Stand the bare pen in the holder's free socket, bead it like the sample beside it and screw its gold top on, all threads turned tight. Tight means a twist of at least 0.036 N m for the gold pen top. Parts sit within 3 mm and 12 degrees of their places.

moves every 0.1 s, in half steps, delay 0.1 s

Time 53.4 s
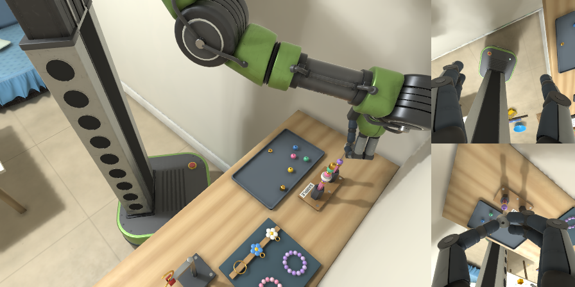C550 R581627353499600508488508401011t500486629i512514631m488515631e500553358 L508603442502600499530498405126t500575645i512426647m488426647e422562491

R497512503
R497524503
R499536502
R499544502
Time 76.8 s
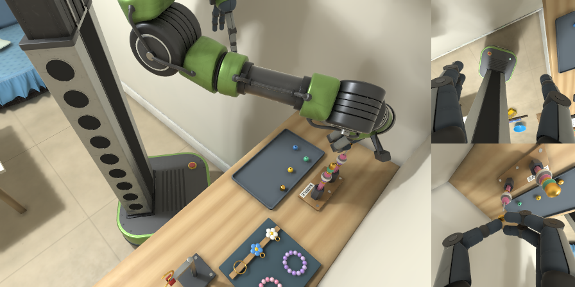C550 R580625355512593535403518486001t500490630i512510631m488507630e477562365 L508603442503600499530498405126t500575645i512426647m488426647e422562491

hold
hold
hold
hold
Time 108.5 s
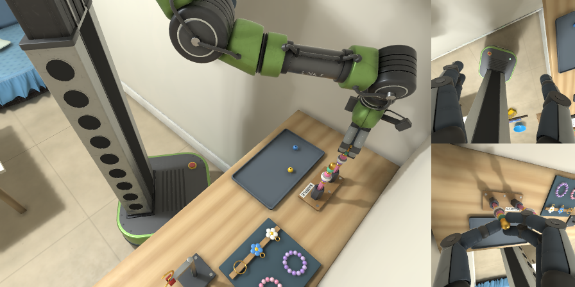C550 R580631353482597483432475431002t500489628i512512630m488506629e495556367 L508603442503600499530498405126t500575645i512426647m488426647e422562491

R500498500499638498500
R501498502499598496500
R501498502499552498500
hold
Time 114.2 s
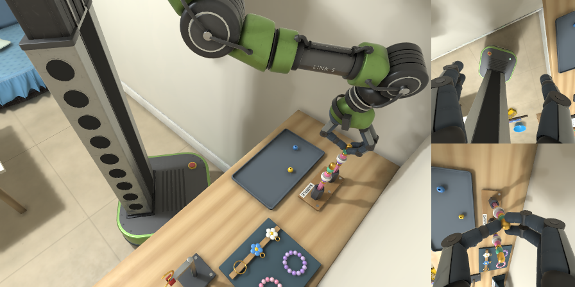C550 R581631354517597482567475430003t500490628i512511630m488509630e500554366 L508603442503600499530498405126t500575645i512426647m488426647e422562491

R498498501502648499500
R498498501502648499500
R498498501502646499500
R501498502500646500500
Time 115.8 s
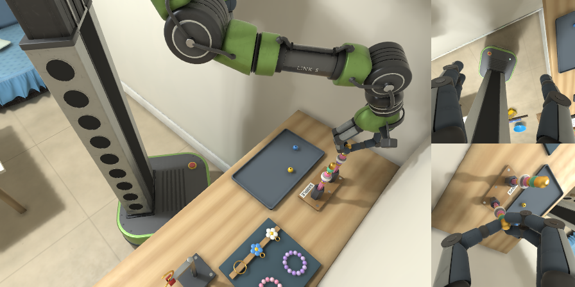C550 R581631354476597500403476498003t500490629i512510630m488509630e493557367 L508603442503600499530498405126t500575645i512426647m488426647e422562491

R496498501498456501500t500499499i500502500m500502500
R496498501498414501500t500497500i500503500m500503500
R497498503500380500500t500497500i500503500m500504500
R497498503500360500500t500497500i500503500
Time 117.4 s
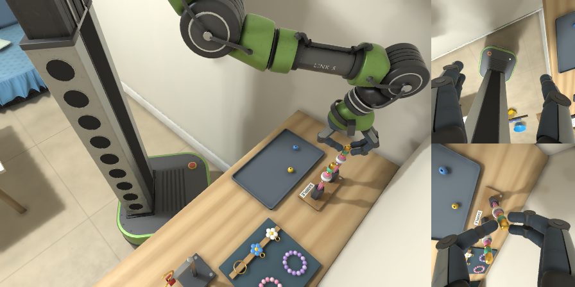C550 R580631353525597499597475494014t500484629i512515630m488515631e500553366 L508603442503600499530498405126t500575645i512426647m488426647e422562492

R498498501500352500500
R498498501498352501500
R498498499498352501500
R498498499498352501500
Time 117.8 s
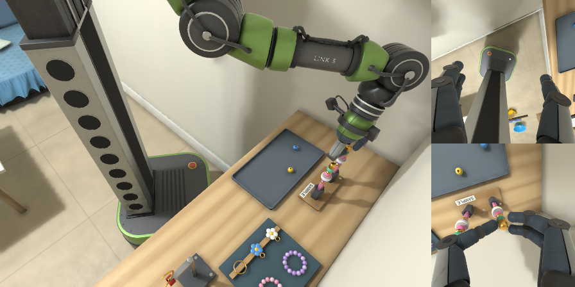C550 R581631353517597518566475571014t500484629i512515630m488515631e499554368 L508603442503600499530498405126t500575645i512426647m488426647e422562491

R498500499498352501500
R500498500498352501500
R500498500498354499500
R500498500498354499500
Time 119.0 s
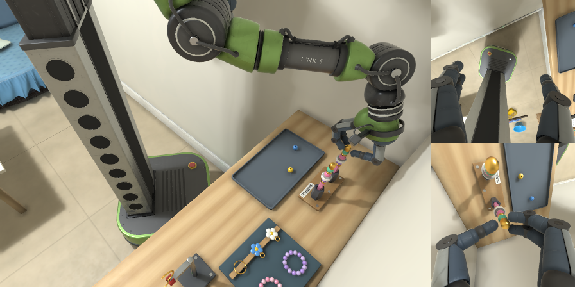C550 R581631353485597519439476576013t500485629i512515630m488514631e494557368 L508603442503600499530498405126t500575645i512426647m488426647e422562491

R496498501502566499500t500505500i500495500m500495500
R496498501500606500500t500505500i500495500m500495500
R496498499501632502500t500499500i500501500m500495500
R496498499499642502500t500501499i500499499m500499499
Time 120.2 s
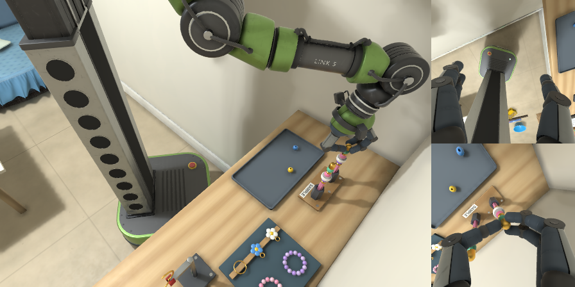C550 R581631354525597499597475496003t500490629i512511631m488508630e500554367 L508603442503600499530498405126t500575645i512426647m488426647e422562491

R499498502501648502500
R499498502500648500500
R499498502500646500500
R499498502502646499500
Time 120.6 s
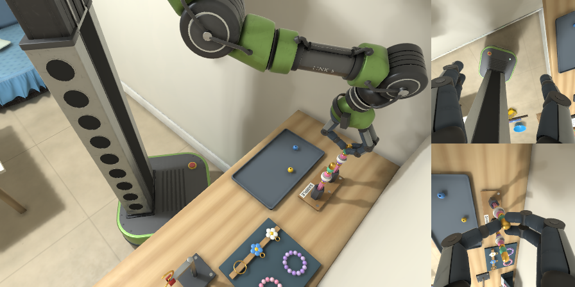C550 R581631354515597480559475423003t500490629i512511631m488508630e499554366 L508603442503600499530498405126t500575645i512426647m488426647e422562491

R498498501502648499500
R498498501502648499500
R499498502502648499500
R501498502502646499500i500494497
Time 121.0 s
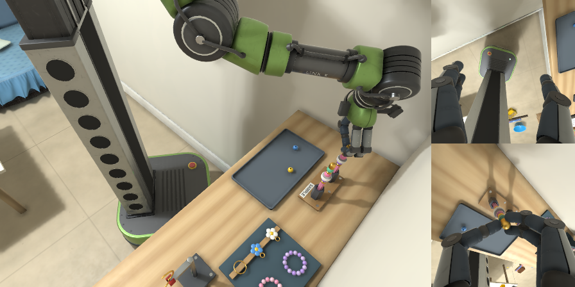C550 R581631353494597476478475406003t500490629i512511631m488508630e497555366 L508603442503600499530498405126t500575645i512426647m488426647e422562492

R500498500500646500500
R500498500500646500500
R500498500499648498500
R500498500499640498500
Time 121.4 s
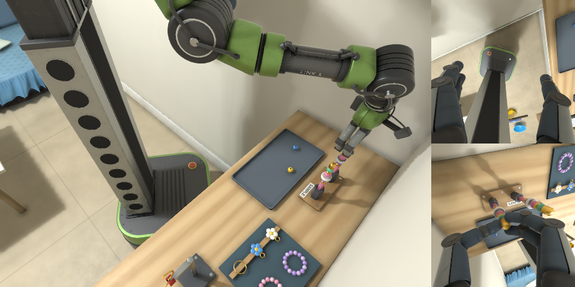C550 R580631353477597489413475457003t500490629i512511631m488508630e494556367 L508603442503600499530498405126t500575645i512426647m488426647e422562491

R500498500499598496500
R499498502499550498500
R499498502499518498500
hold
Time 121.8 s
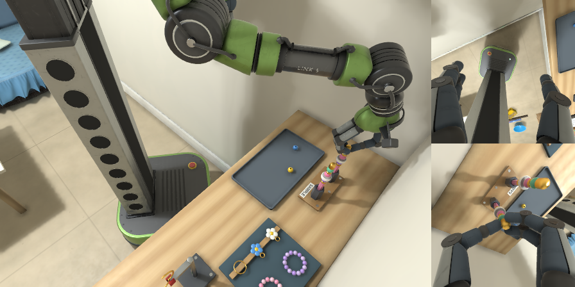C550 R581631353476597499403476498003t500490629i512510631m488508630e493557367 L508603442503600499530498405126t500575645i512426647m488426647e422562491

hold
hold
R496496501500490500500t500502499i500497499m500499500
R496496501500474500500t500499500i500499500m500499500
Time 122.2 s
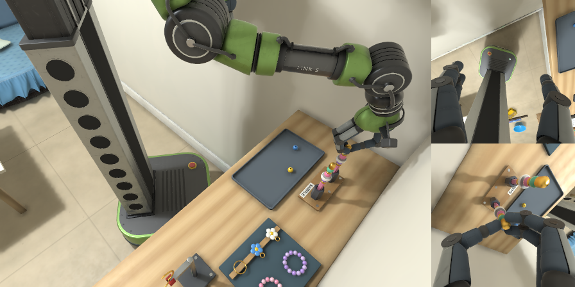C550 R581631354476597499403476497003t500490629i512511631m488509630e493557368 L508603442503600499530498405126t500575645i512426647m488426647e422562491

R496498501500434500500t500498500i500501500m500502500
R497498503500394500500t500498500i500503500m500503500
R497498503500368500500t500497500i500504500m500505500
R497498503500356500500
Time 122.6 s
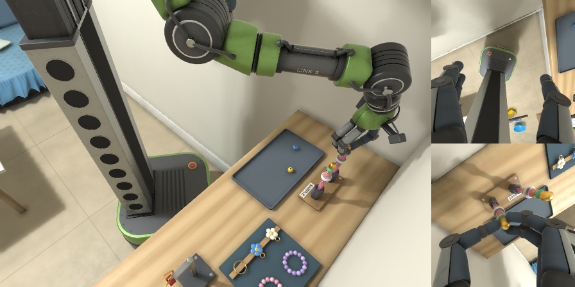C550 R580631353479597487418475449009t500487629i512513631m488511630e494557367 L508603442503600499530498405126t500575645i512426647m488426647e422562491

R497498503502354499500m500503500
R499498502502352499500t500499500i500501499m500502500
R499498502502352499500t500499500
R497498503502352499500
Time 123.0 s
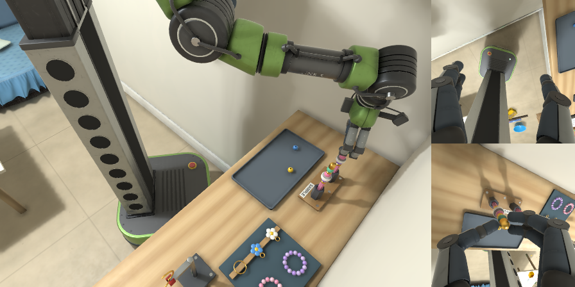C550 R580631353497597475487475404013t500485629i512515630m488514630e496555366 L508603442503600499530498405126t500575645i512426647m488426647e422562491

R494498502500354500500
R496498501500354500500
R496498501501354502500
R496498499501352502500
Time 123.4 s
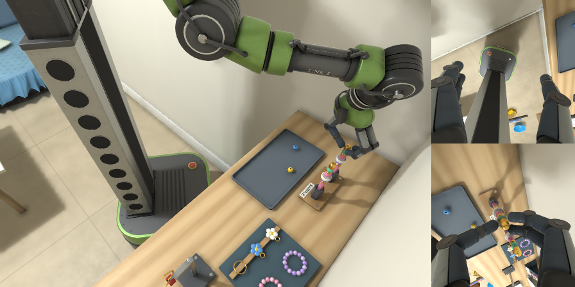C550 R580631353517597482566475429014t500484629i512515630m488515631e499554366 L508603442503600499530498405126t500575645i512426647m488426647e422562491

R496498499501352502500
R498498499501352502500
R498498499500354500500
R498498501500354500500
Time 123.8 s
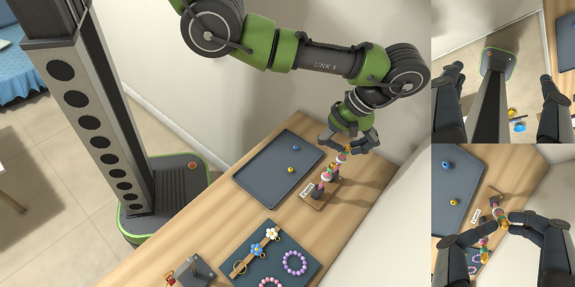C550 R581631353525597502597475505014t500484629i512515630m488515631e500553367 L508603442503600499530498405126t500575645i512426647m488426647e422562492

R498498501498352501500
R498498501498352501500
R498498499498352501500
R498498499498352501500
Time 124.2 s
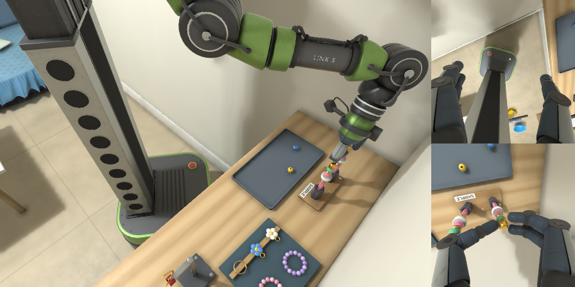C550 R581631353515597520557475578014t500484629i512515630m488515631e499554368 L508603442503600499530498405126t500575645i512426647m488426647e422562491

R499498498498352501500
R500498500498354501500
R500498500499354498500
R500498500499362498500
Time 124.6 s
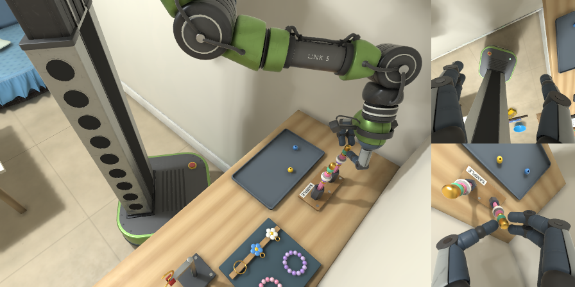C550 R581631354493597524476475594014t500484629i512515630m488515631e496556368 L508603442503600499530498405126t500575645i512426647m488426647e422562492

R498498499498402499500
R499498498498448499500
hold
hold
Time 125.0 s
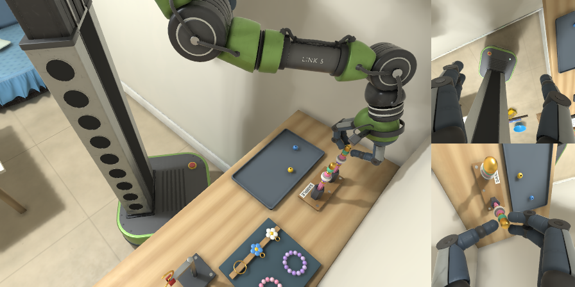C550 R581631353484597519438476575014t500484629i512515630m488515631e494556368 L508603442503600499530498405126t500575645i512426647m488426647e422562491

hold
hold
R496498501500510500500t500505500i500495500m500495500
R496498501500526500500
R494498502500566500500t500505500m500495500
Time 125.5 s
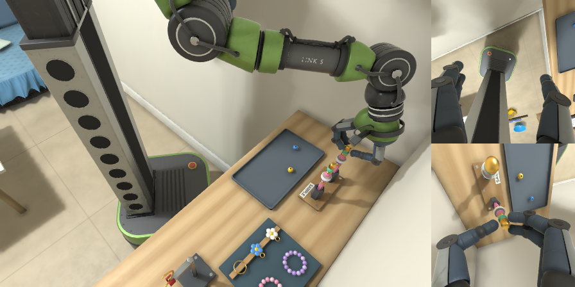C550 R581631353485597519441476577009t500487629i512513630m488512631e494557368 L508603442503600499530498405126t500575645i512426647m488426647e422562491

R494498502500606500500i500495500m500495500
R496498499500634500500t500501500i500499500m500499500
R496498499500644500500t500502498i500499499m500499499
R498498499500646500500t500505497i500498498m500498498
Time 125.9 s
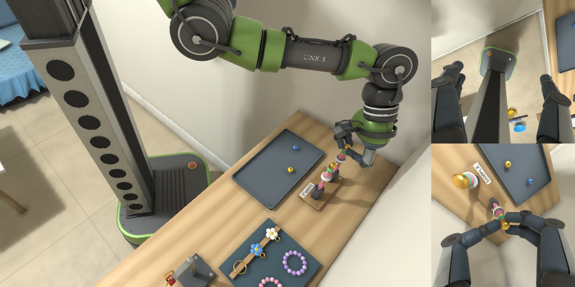C550 R580631354499597525496475597005t500488630i512511631m488510631e496556368 L508603442503600499530498405126t500575645i512426647m488426647e422562491

R496498501498646501500t500506496i500496497m500496497
R496498501498648501500t500505497i500496498
R496498501501648502500
R496498501501648502500
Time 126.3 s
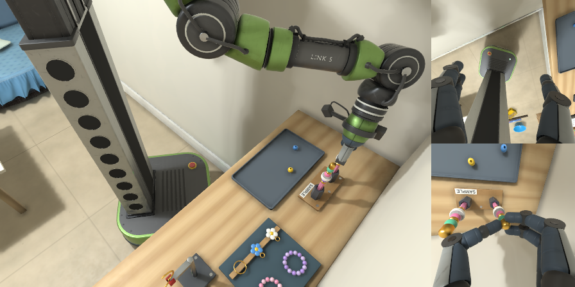C550 R580631354519597516572475565003t500490629i512511630m488509630e499554368 L508603442503600499530498405126t500575645i512426647m488426647e422562491

R496498501501646502500i500496498m500497499
R497498503501646502500
R497498503501646502500
R499498502501648502500
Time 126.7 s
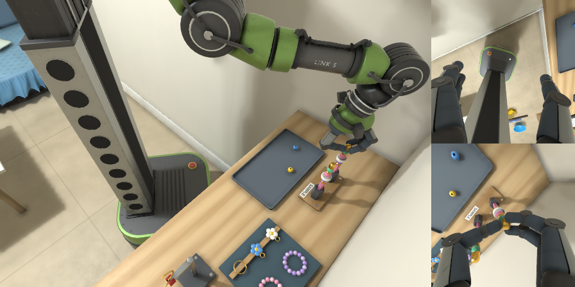C550 R581631354525597496596475486002t500490628i512511630m488508630e500553366 L508603442503600499530498405126t500575645i512426647m488426647e422562491

R499498502500648500500
R499498502500648500500
R499498502502648499500
R498498501502648499500
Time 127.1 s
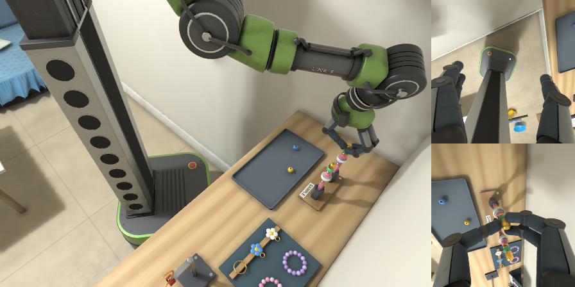C550 R581631354513597478550475417002t500490628i512511630m488508630e499554366 L508603442503600499530498405126t500575645i512426647m488426647e422562491

R498498501502646499500
R498498501502646499500
R501498502502646499500
R500498500502648499500
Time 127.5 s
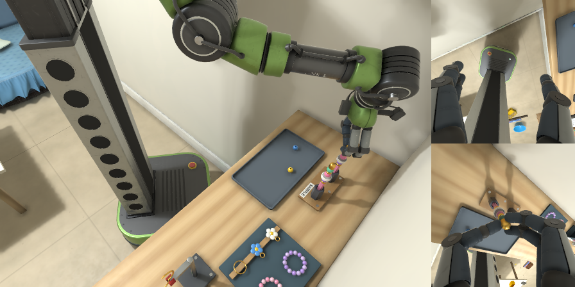C550 R581631353492597477468475409002t500490628i512511630m488508630e496556366 L508603442503600499530498405126t500575645i512426647m488426647e422562492

R500498500500648500500
R500498500499646498500
R500496500499638498500
R501498502499598498500
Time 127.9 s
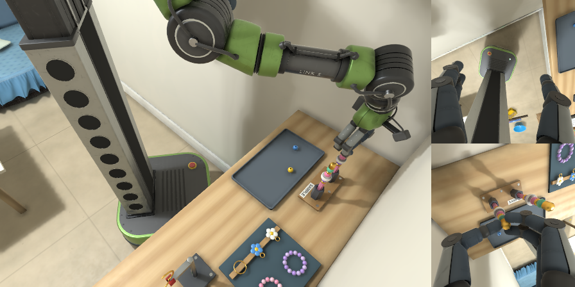C550 R580631353476597492409475467002t500490628i512511630m488508630e494557367 L508603442503600499530498405126t500575645i512426647m488426647e422562491

R501498502499552498500
R499498502
hold
hold
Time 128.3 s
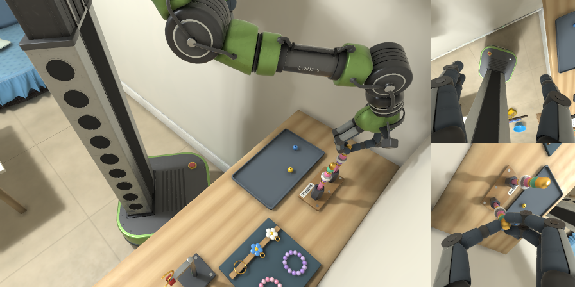C550 R581631353476597500403476498002t500490628i512511630m488508630e493557368 L508603442503600499530498405126t500575645i512426647m488426647e422562491

hold
R496498501500490500500t500502499i500498499m500499499
R496498501500474500500t500499500i500499500m500499500
R496498501500434500500t500498500i500501500m500502500
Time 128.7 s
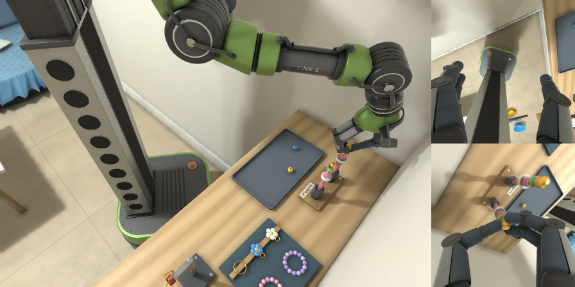C550 R581631354476597499403476495003t500490629i512511630m488508630e493557367 L508603442503600499530498405126t500575645i512426647m488426647e422562491

R496498501500396500500t500497500i500503500m500503500
R497498503502368499500t500497500i500504500m500504500
R497498503502356499500
R497498503502354499500m500502500
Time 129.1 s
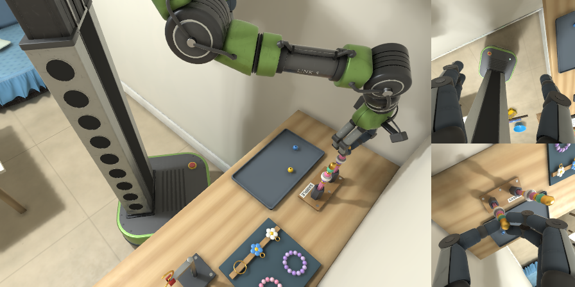C550 R580631353480597485424475440009t500486629i512514630m488511630e494556367 L508603442503600499530498405126t500575645i512426647m488426647e422562491

R499498502501352498500t500499500m500503500
R499496502501352498500t500499500
R497498503502352499500
R496498501500354500500
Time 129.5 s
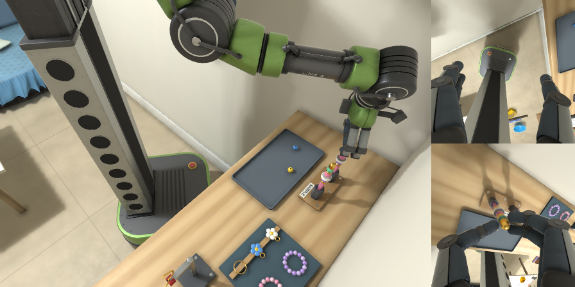C550 R580631353500597475498475403013t500485629i512515630m488514630e497555366 L508603442503600499530498405126t500575645i512426647m488426647e422562491

R496498501500354500500
R496498501500354500500t500499500
R496498501501352502500
R496498499501352502500
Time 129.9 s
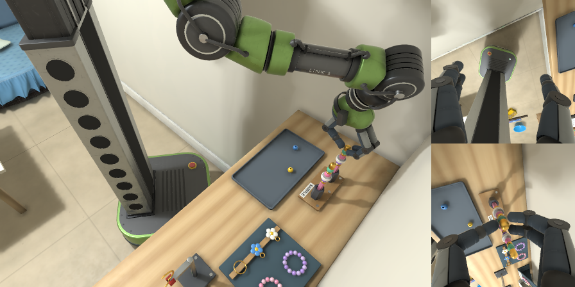C550 R580631353519597484573475436014t500484629i512515630m488515630e499554366 L508603442503600499530498405126t500575645i512426647m488426647e422562491

R496498499501352502500
R498498499500354500500
R498498501498354501500
R498498501498352501500
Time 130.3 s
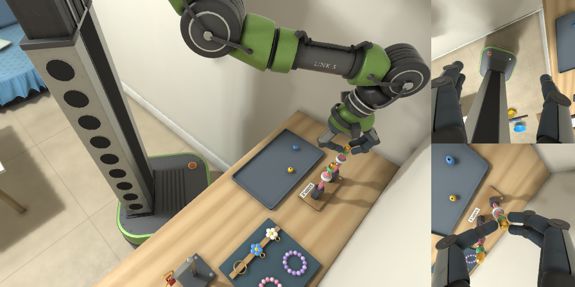C550 R580631353525597505596475516014t500484629i512515630m488515630e500554367 L508603442503600499530498405126t500575645i512426647m488426647e422562492

R498498501498352501500
R498498499498352501500
R498498499498354501500
R499498498498354501500
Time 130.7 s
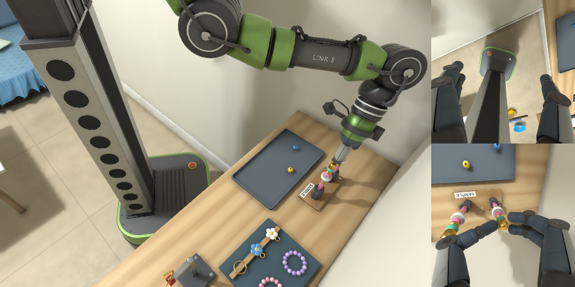C550 R581631354512597522548475584014t500484629i512515630m488515630e498555368 L508603442503600499530498405126t500575645i512426647m488426647e422562492

R500498500498352499500
R500498500499352498500
R498498501499360498500
R499498498498402499500
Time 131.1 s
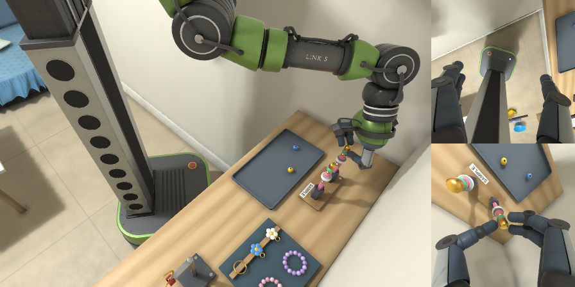C550 R580631354491597524466475591014t500484629i512515630m488515630e495556368 L508603442503600499530498405126t500575645i512426647m488426647e422562491

hold
hold
hold
hold
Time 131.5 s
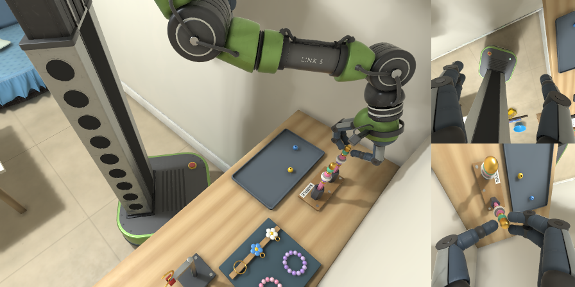C550 R581631353485597519439476575014t500484629i512515630m488515630e494557368 L508603442503600499530498405126t500575645i512426647m488426647e422562491

R496498501500510500500t500504500i500496500m500496500
R496498501500526500500i500495500m500495500
R496498501502564499500t500504500
R494498502502600499500t500504500i500495500m500495500
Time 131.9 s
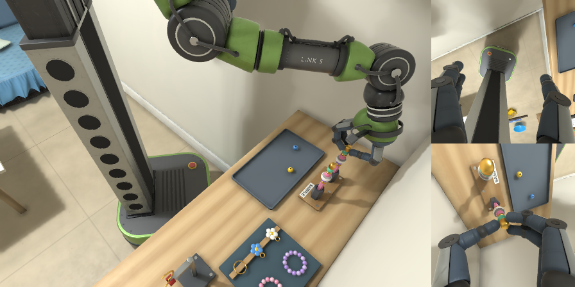C550 R580631353488597521451476584007t500487629i512511631m488511630e494557368 L508603442503600499530498405126t500575645i512426647m488426647e422562491

R494498500500628500500t500499500i500501500m500495500
R496498499499638502500i500501500m500495500
R498498499499642502500t500502499i500498499m500499499
R496498501500642500500t500507497i500495498m500499498
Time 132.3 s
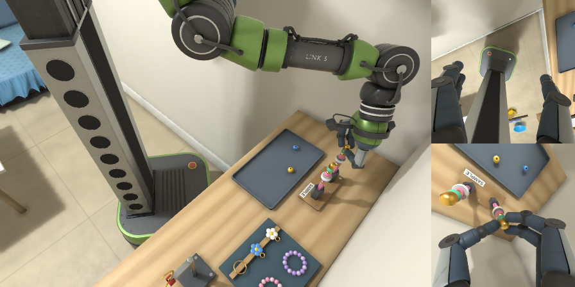C550 R580631354506597524525475594006t500487629i512511631m488507631e497555368 L508603442503600499530498405126t500575645i512426647m488426647e422562491

R496498501500642500500t500509495i500493497m500497497
R496498501500642500500t500508495m500495497
R496498501501640502500t500507496i500494497
R496498501501640502500m500495497
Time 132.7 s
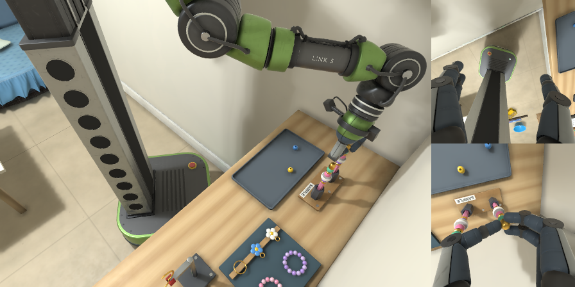C550 R580631354523597511587475543002t500490628i512509630m488508630e499554367 L508603442503600499530498405126t500575645i512426647m488426647e422562492

R496498501501642502500
R497496503501642502500t500506497
R499496502501642502500
R499496502501642502500
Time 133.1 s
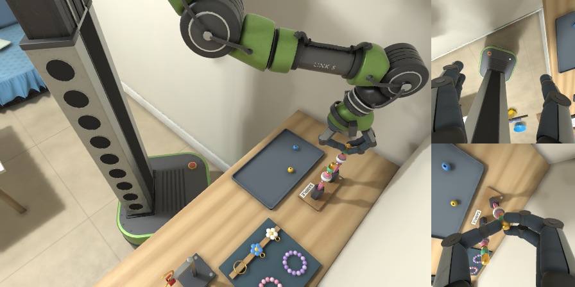C550 R580631354523597491590475464001t500490628i512509630m488507630e500554366 L508603442503600499530498405126t500575645i512426647m488426647e422562491

R499496502501642502500
R499496502502642499500
R499498502502642499500
R499498502502634499500
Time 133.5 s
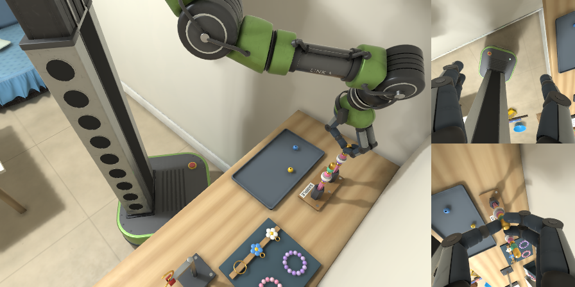C550 R581631354508597477532475409001t500490628i512509630m488507630e498554366 L508603442503600499530498405126t500575645i512426647m488426647e422562491

R499498502502596499500
hold
R498498501500518500500
hold
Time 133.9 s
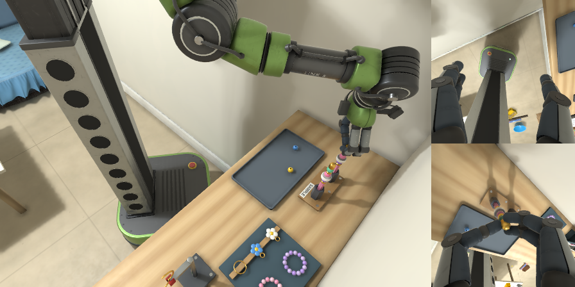C550 R580631354498597476492476403001t500490628i512508630m488507630e497555366 L508603442503600499530498405126t500575645i512426647m488426647e422562491

hold
hold
R498496501500522500500
R498496499500550500500t500505497i500496498m500496498
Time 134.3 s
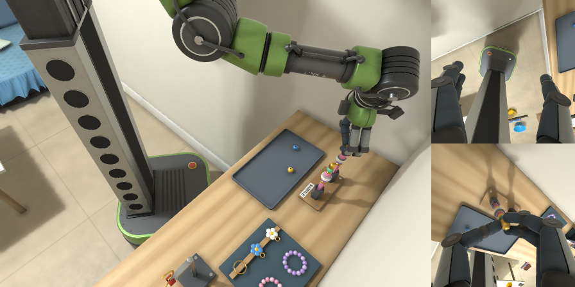C550 R580631354497597476489476404001t500490628i512508630m488507630e497555366 L508603442503600499530498405126t500575645i512426647m488426647e422562491

R499498498500584500500m500497498
R499498498500610500500i500497498
R499498498500626500500t500504498m500497498
R499498498499626498500i500498499
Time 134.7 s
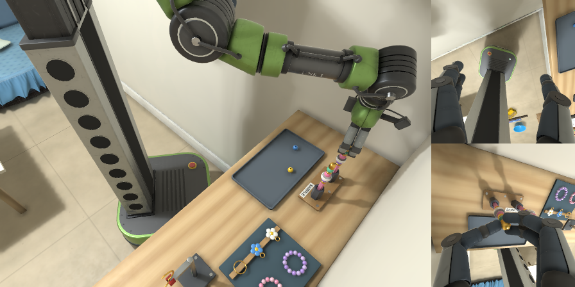C550 R580631354484597482438475426001t500490628i512507629m488510631e495556366 L508603442503600499530498405126t500575645i512426647m488426647e422562492

R500498500499590498500
hold
R498498501499516498500
R496498501t500503498
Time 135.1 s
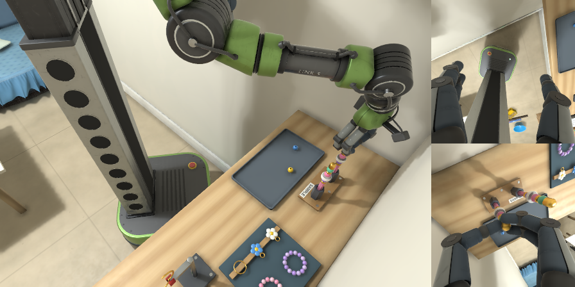C550 R581631354478597489414476455000t500490628i512505628m488510631e494557367 L508603442503600499530498405126t500575645i512426647m488426647e422562492

hold
hold
R496498501500524500500t500502499m500497498
R496498499500550500500t500501500m500499500
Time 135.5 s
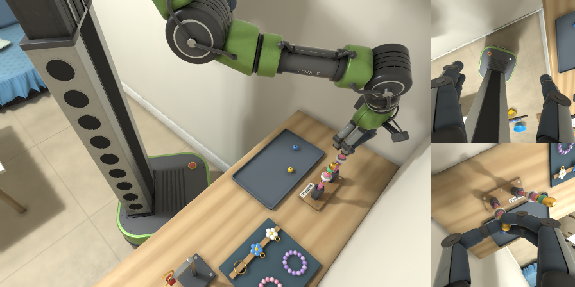C550 R581631354478597490412476458001t500490628i512505629m488510631e493557367 L508603442502600499530498405126t500575645i512426647m488426647e422562491

R498498499500568500500t500499500i500501500m500501500
R498498499500570500500t500497500i500503500m500502500
R498498501500552500500t500496499i500505500m500503499
Rt500495500i500510501m500504499
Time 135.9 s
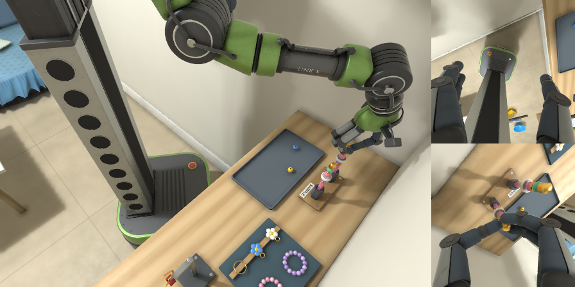C550 R581631353475597499403475494006t500487628i512507628m488514632e493557367 L508603442503600499530498405126t500575645i512426647m488426647e422562492

Rt500495501i500511502
Rt500498501i500510502
Ri500504502
Ri500500501m500499500
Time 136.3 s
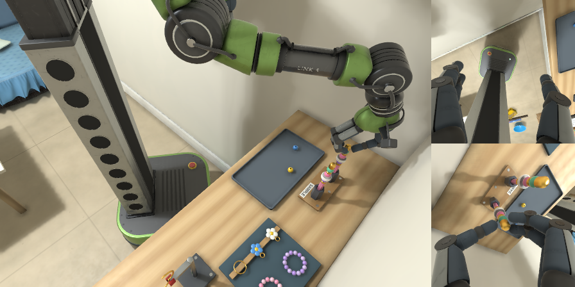C550 R581631354476597500403476498017t500483629i512518630m488517631e493557367 L508603442503600499530498405126t500575645i512426647m488426647e422562491

R498498501499498498500t500499501i500500501m500499500
R498498501499490498500t500502499i500499499m500498499
R496498501500472500500t500500501i500499500m500499500
R496496501500438500500t500502499i500498499m500498499
